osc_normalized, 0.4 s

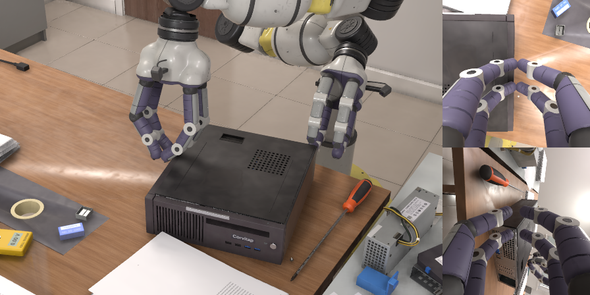R 737 339 98, 88 29 -37, 35 12 93, 14, tips 29 -20 235, 29 20 234, -29 20 234, -29 -19 235. L 1012 104 125, 26 9 -96, 33 -95 0, 0, tips 29 14 234, 29 -9 234, -29 -11 234, -29 11 234. Camera 1924 924 930, -67 -50 -55, -61 79 2

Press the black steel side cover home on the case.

[0.000, 0.000, 0.000, 0.000, 0.000, 0.000, 0.86, 0.000, 0.000, 0.000, 0.000, 0.000, 0.000, 0.000, 0.000, 0.000, 0.000, -0.003, -0.007, -0.008, 0.016, -0.002, 0.000, 0.000, 0.000, 1.00, 0.000, 0.009, 0.000, 0.000, -0.013, 0.006, 0.000, -0.011, 0.006, 0.000, 0.008, 0.006]
